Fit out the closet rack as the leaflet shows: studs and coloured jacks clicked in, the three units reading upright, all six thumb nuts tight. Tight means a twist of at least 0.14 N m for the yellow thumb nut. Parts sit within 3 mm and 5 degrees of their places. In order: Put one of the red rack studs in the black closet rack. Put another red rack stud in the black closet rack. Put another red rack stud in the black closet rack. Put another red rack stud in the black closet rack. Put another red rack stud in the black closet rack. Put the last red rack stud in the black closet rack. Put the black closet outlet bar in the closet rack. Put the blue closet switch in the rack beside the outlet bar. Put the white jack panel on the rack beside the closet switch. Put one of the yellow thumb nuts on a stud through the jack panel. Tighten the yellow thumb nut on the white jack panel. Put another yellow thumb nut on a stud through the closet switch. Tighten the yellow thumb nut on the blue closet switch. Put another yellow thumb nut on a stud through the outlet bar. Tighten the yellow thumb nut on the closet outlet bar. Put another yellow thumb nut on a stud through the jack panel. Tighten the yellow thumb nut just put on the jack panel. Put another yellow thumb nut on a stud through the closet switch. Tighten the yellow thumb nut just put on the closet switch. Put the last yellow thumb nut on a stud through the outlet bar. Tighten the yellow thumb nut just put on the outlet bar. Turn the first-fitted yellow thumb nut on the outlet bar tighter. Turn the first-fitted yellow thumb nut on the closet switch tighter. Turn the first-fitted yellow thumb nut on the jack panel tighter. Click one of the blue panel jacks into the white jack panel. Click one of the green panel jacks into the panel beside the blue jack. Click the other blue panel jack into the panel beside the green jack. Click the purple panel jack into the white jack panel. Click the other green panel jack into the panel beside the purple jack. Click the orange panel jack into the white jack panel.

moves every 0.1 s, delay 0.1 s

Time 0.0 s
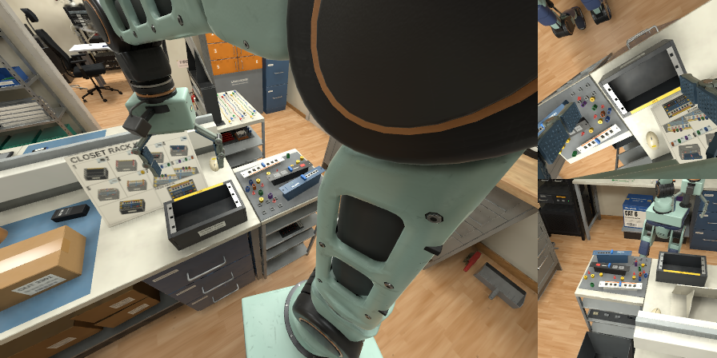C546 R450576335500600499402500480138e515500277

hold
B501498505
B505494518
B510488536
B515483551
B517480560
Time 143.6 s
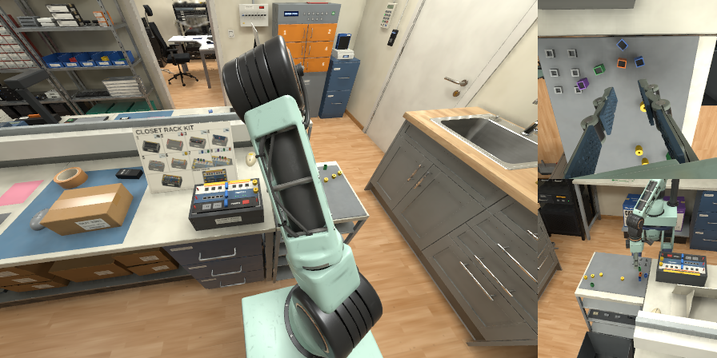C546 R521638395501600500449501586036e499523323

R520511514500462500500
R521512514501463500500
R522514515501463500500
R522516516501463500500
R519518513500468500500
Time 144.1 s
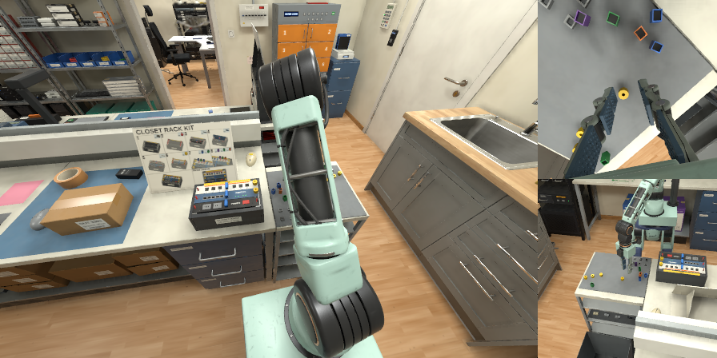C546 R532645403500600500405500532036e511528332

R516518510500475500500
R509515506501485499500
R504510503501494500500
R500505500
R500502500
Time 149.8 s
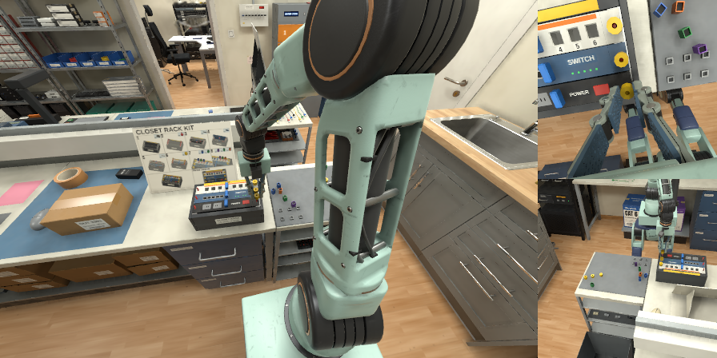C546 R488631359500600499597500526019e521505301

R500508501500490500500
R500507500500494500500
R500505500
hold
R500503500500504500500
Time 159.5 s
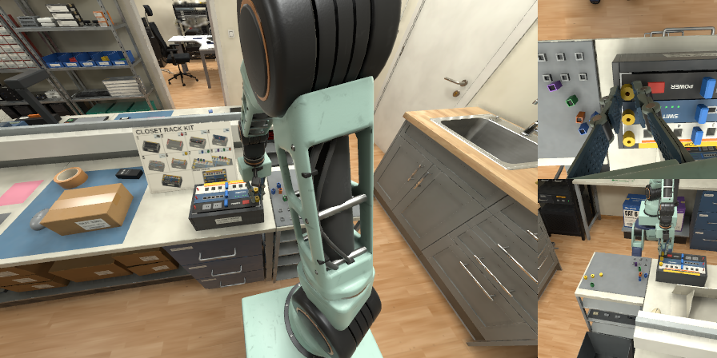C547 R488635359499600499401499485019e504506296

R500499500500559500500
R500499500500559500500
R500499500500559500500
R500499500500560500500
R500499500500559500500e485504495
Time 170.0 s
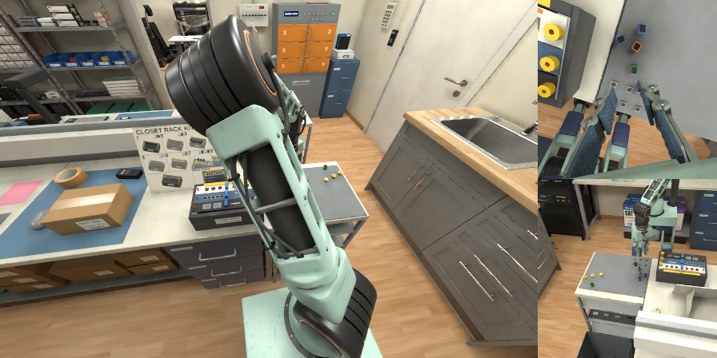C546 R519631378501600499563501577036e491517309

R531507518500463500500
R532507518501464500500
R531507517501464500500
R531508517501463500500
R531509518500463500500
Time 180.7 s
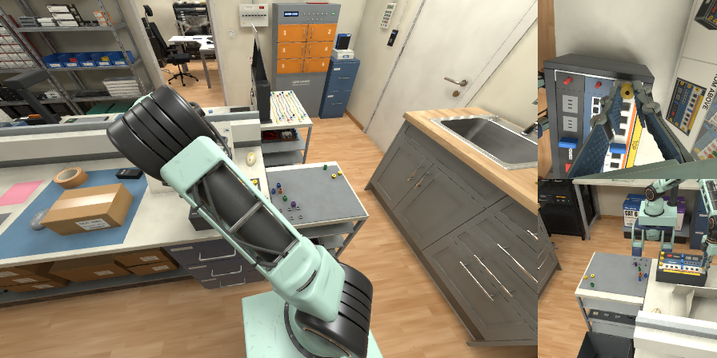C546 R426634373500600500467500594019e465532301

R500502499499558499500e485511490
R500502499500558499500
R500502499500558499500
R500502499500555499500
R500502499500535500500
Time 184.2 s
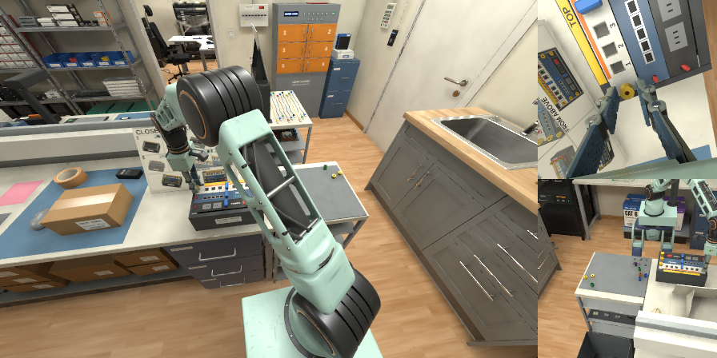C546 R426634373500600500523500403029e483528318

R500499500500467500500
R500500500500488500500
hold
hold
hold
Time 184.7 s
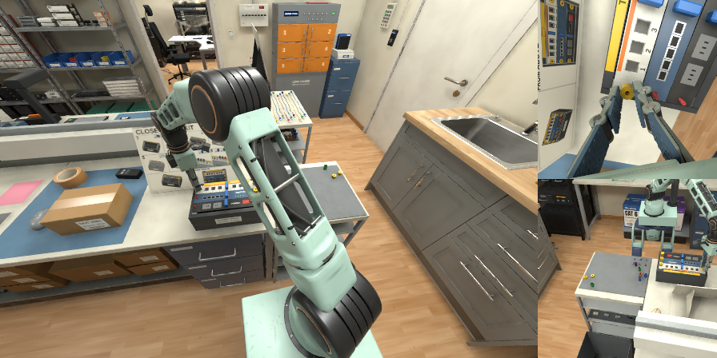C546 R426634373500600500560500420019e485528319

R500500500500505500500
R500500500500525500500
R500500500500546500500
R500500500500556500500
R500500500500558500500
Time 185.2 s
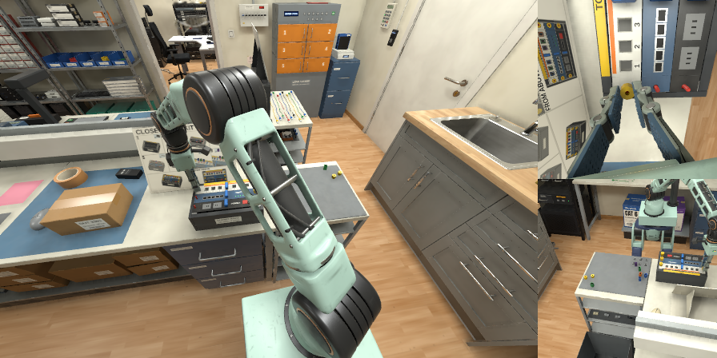C546 R426634373500600500517500401019e482527316

R500500500500559501500
R500500500500559501500
R500500500500559500500
R500500500499558500500
R500500500500558500500e486502488
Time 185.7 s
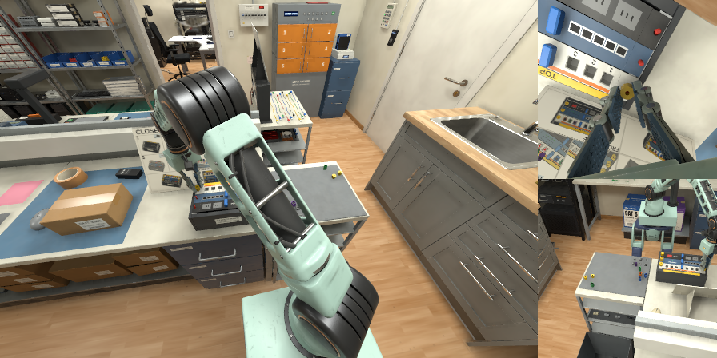C546 R426634373500600501419500441019e476527310

R500500500500559500500
R500500500500559500500
R500500500500559500500
R500500499500559500500
R500500499500558500500
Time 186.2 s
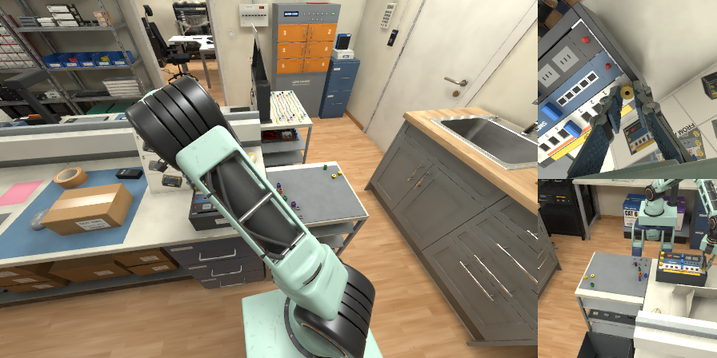C546 R426634373501600500411500546019e469530305

R500500499500559500500e486507488
R500500499501558500500
R500500499501559500500
R500500499500559500500
R500500499500558500500
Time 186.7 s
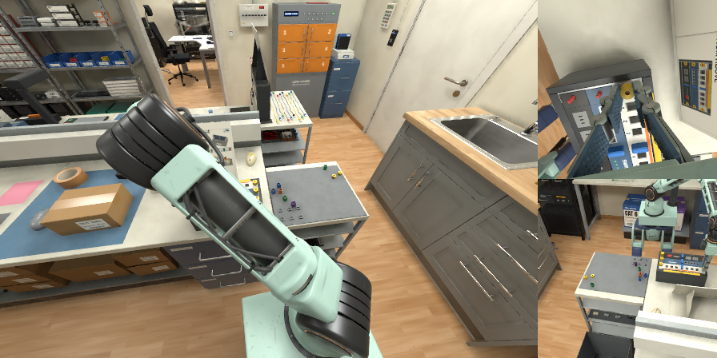C547 R426634373501600500502500600019e462534300

R500500499500557500500
R500500499500558500500
R500500499500554500500e488511491
R500500499500534500500
hold
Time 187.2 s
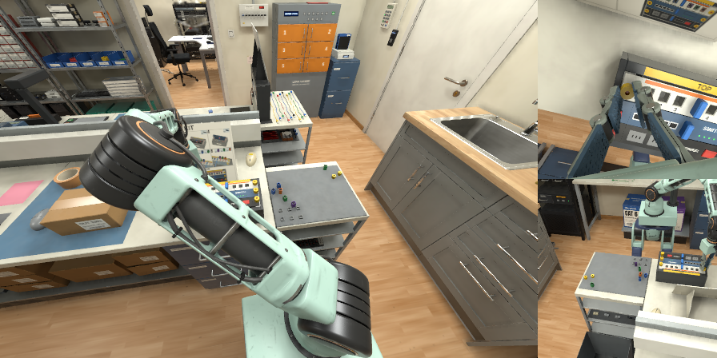C547 R426634373500600499587500550019e457539296

hold
R500500499500500500500
hold
R500500499500500500510
hold
hold
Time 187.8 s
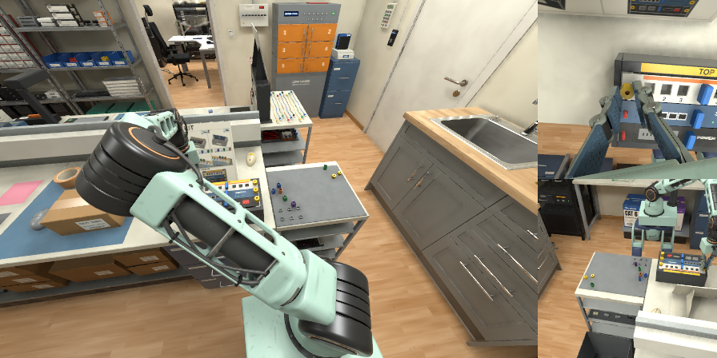C546 R426634373500600499589500546029e457538295

hold
R500500500500495500500
R500500500500476500500
R501500500500455500500
R501500501500445500500
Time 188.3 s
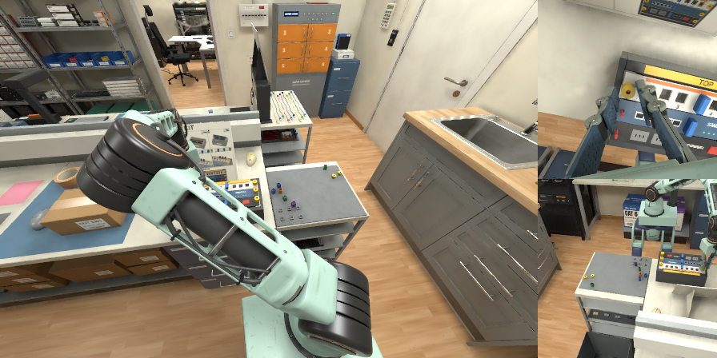C546 R426634373501600500567500574029e459536297

R500500501500443500500
R500500500500444500500
R500500500500443500500
R500499500500443500500
R500499500500444500500e509494507
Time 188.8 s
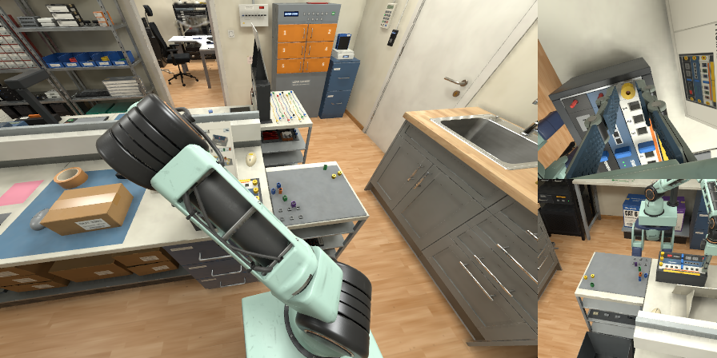C546 R426634373501600500467500594029e466532302

R500500500500444500500
R500500500500444500500
R500500501500443500500
R500500500500443500500
R500500500500444500500
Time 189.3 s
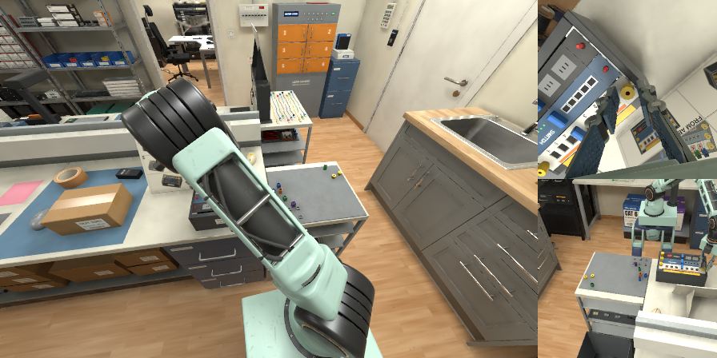C546 R426634373500600500401500516029e472529307

R500499500500444500500
R500500500499443500500
R500500500500443500500
R500500501500444500500
R500500500500444500500e508500508
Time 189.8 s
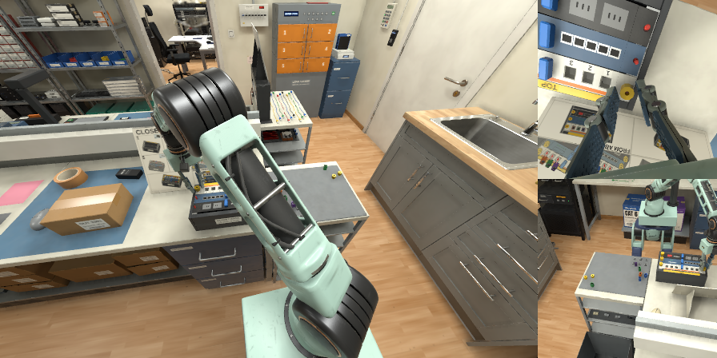C546 R426634373500600500438500422029e478527313

R500500500500443500500
R500500500500444500500
R501500501500444500500
R500500501500447500471
R500500500500467500500
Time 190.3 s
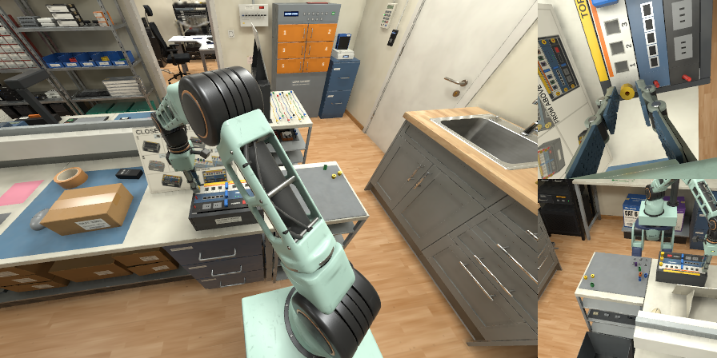C547 R426634373500600499537499407028e483528318

hold
hold
R500500500
hold
R500500500500504500500
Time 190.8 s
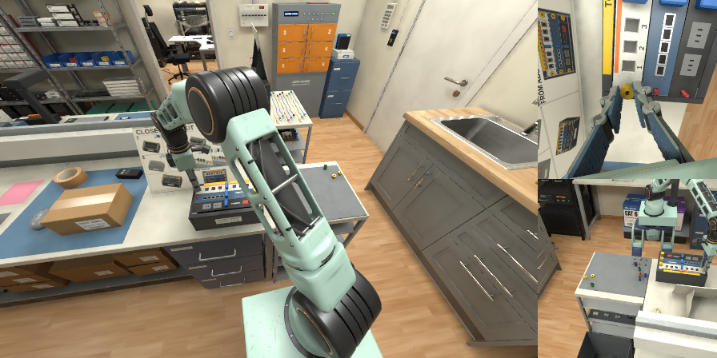C546 R426634373500600499546499411019e484528318

R500500500500524500500
R500500500500545500500
R500500500500555500500
R500500500500556500500
R500500500500557500500
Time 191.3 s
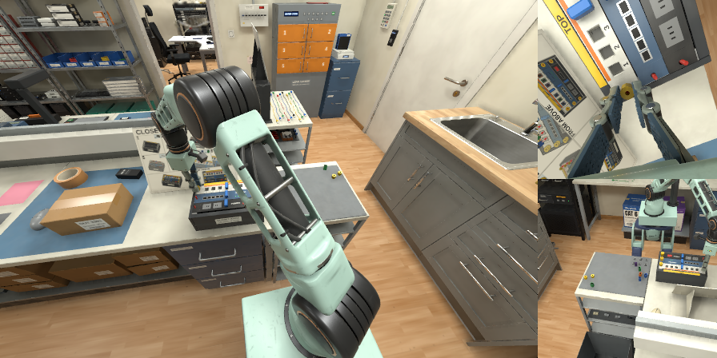C546 R426634373500600500472500404019e480527315

R500500500500557500500
R500500500500557500500e486502488
R500500500500557500500
R500500500500557500500
R500500500500556500500
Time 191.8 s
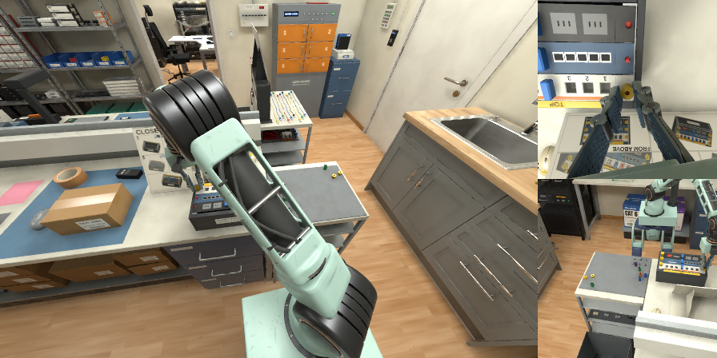C546 R426634373500600500402500480019e474528309

R500500500500556500500
R500500500500557500500
R500500500500557500500
R500500499500557500500
R500500499500557500500e486507489
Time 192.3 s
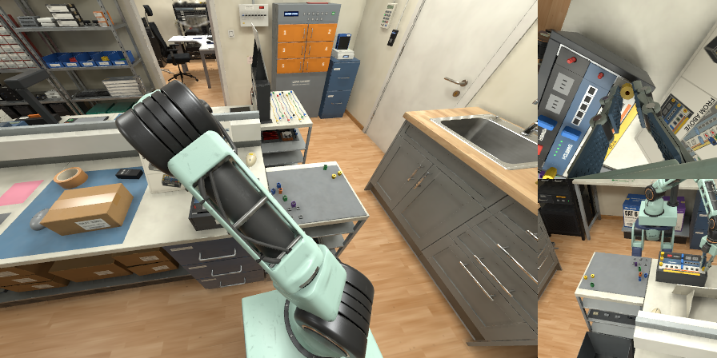C547 R426634373500600500435500576019e468531304

R500500499500557500500
R500500499500557499500
R500500499500557499500
R500500499500556500500
R501500499500556500500
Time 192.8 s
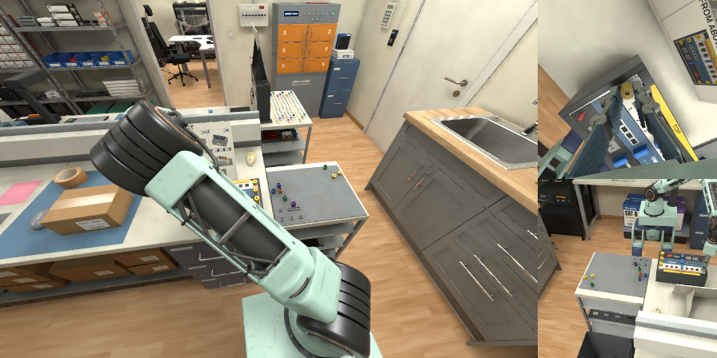C547 R426634373501600500536500593019e461535299

R500500499500556500500
R500500499500553500500e488511491
R500500499500534499500
hold
hold
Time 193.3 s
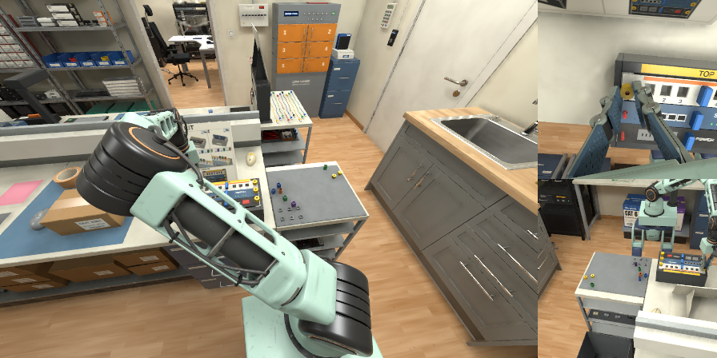C547 R426634373501600499589500546019e457539296

R500500498500500500500
hold
hold
R500500500500500500500
hold
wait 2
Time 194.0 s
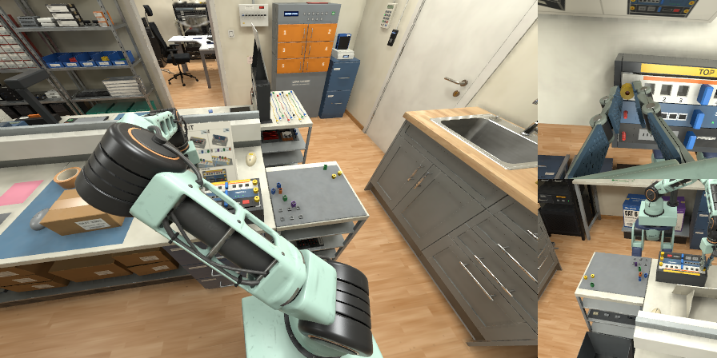C546 R426634374501600500589500545019e457539296

R500500499500500500510
hold
hold
hold
R500500501500498500500
R500500500500480500500
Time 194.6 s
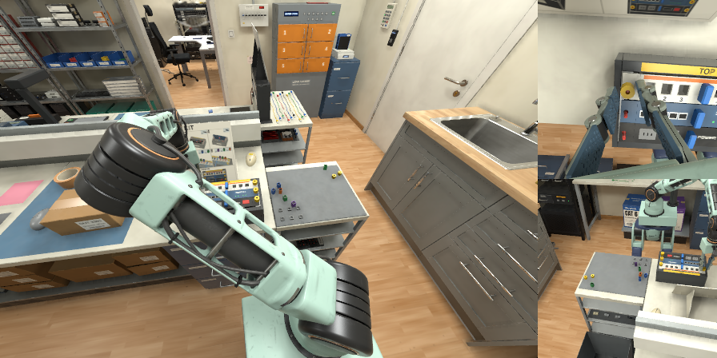C546 R426634373501600500589500546029e457539295

R500500500499458500500
R501499500500446500500
R501500500500444500500
R500500499500444500500
R500500500500444500500
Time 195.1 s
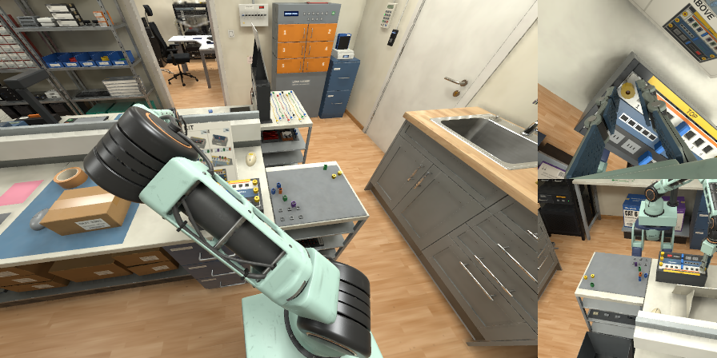C546 R426634373501600500525500597029e462534300

R500499501500445500500
R500499501500444500500e509495507
R500500500500444500500
R500501499500444499500
R500499500500444500500
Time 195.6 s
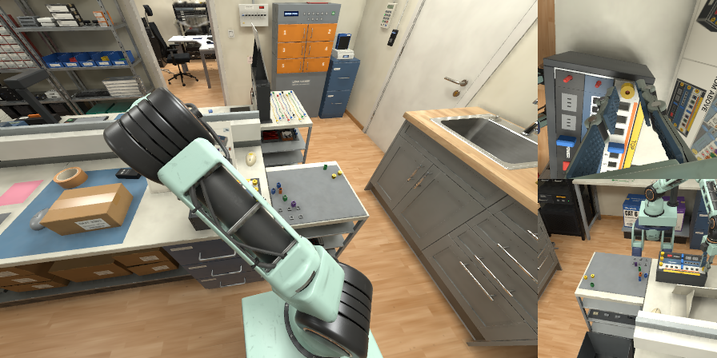C546 R426634373501600500429500570029e468530304

R500499501499444500500
R500500501499444500500
R500500500500445500500
R500500500500444500500
R500500500500444500500
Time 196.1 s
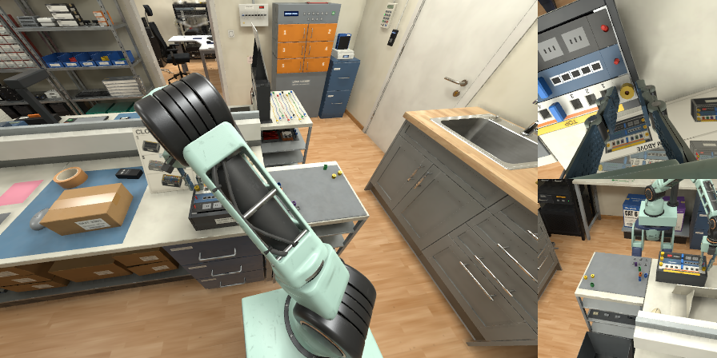C546 R426634373500600500404500472029e475528310

R500500500500444500500
R500500500500444500500
R500500500500445500500e508499508
R500500500500445500500
R500500500500444499500
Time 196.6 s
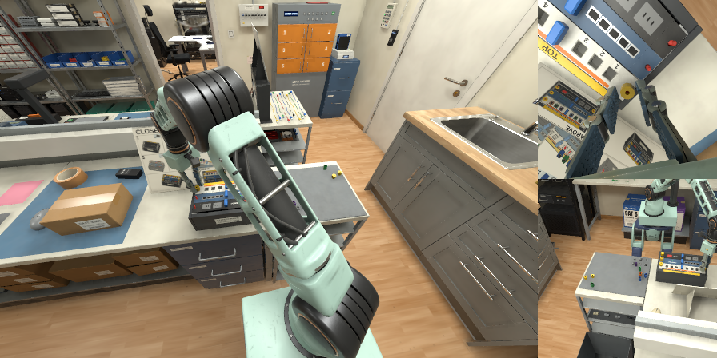C547 R426634373500600500477500403029e480527315

R501500500500445499500
R500500500500445500500
R500500500499444500500
R500500500499444500500
R500500501500445500471
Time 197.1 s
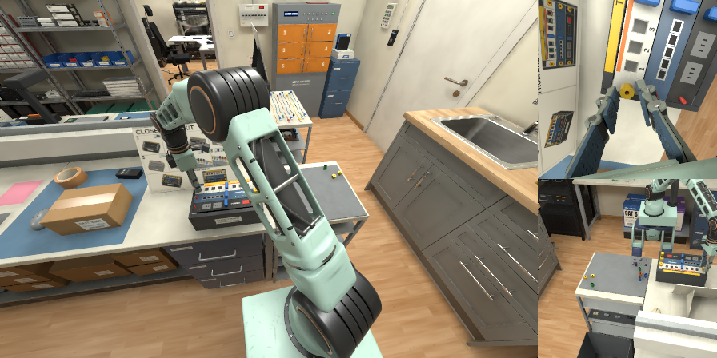C546 R426634373500600499574499432029e486528321

R500500500500464500500
R500500499500486500500
hold
hold
hold
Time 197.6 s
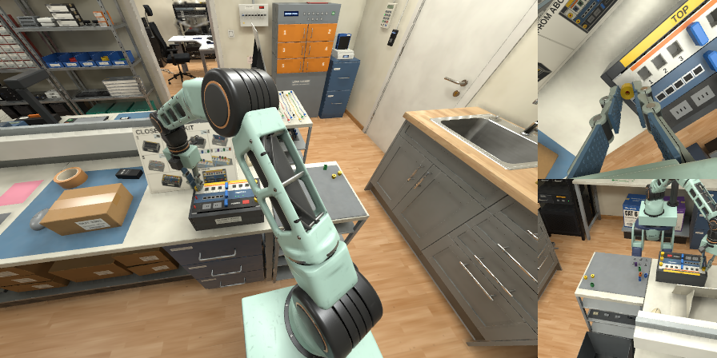C547 R426634373500600499595499470019e488529322

R500500500500502500500
R500500499500520500500
R500500499500544500500
R500500499500556500500
R500500499500559500500e487498487
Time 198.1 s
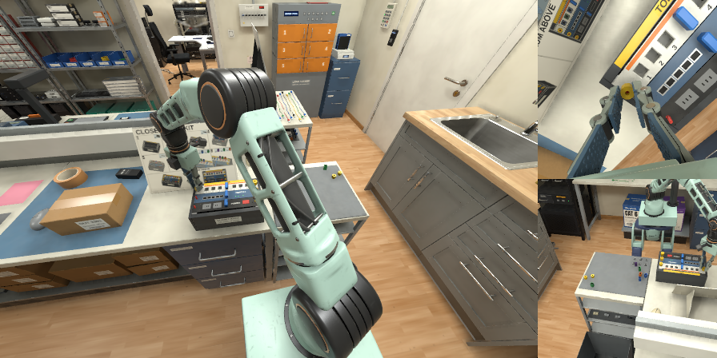C547 R426634373500600500574500433019e485528320

R500500499500559500500
R500500499500559500500
R500500500500560500500
R500500500500559500500
R499500500500558500500
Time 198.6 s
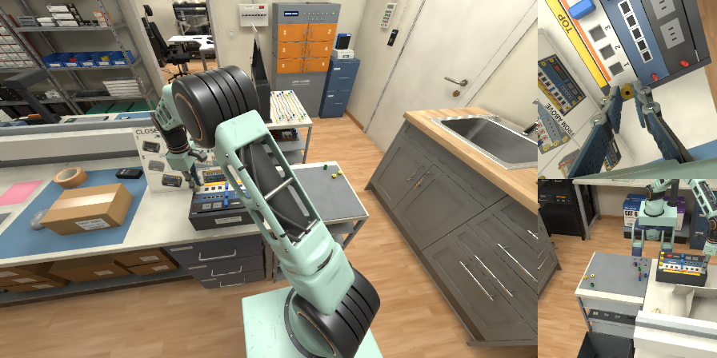C546 R426634373500600500473500404019e479527314

R500500500500560500500
R500500500500559500500
R500500500500560500500e486503487
R500500500500559500500
R500500500501559500500
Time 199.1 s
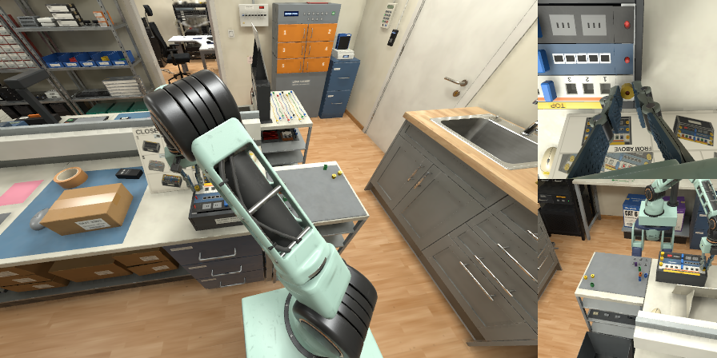C546 R426634373500600500401500483019e473529308

R500500500501559500500
R500500500500560500500
R500500500500559500500
R500500500500559500500
R501500499500559499500
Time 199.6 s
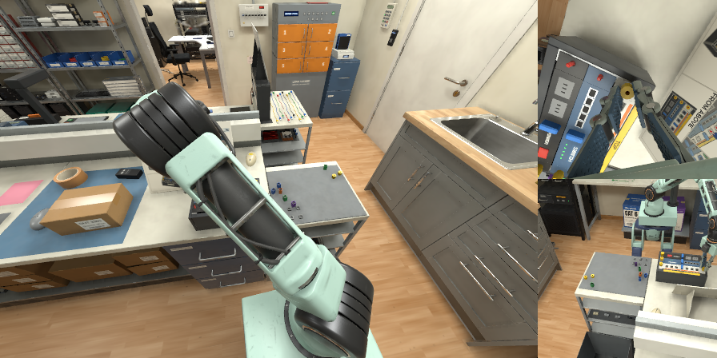C546 R426634373500600500441500580019e467531303

R501500499500560499500e485509488
R501500499500560500500
R501500499500560499500
R501500499500547499500
R501500499500531499500
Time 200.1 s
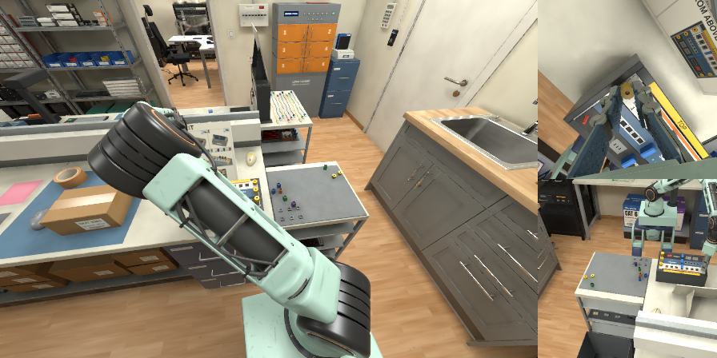C547 R426634373501600499543501590019e460536298

R501500499500517500500
R500501499500507500500
hold
hold
R500500499500501500510
